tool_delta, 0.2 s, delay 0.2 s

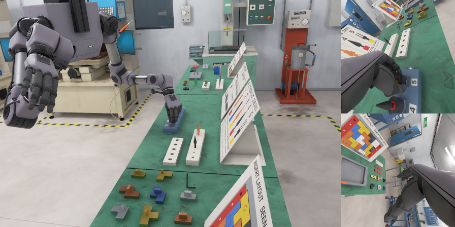R -349 223 646, -28 82 -50, 69 -19 -70, 96, tips 15 -12 123, 26 105 124, 5 106 125, -16 106 122, -40 102 103. L -29 598 1389, -1 100 0, -39 0 92, 30, tips 16 -23 124, 22 -68 126, 5 -68 125, -12 -43 56, -28 -40 51. Base. Camera 666, -2 38 93, 100 6 0

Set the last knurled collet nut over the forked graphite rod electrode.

R500500500500500500500 L500499500500500400505t499499500i500495499m500499500r500502511l501503509 B500500500
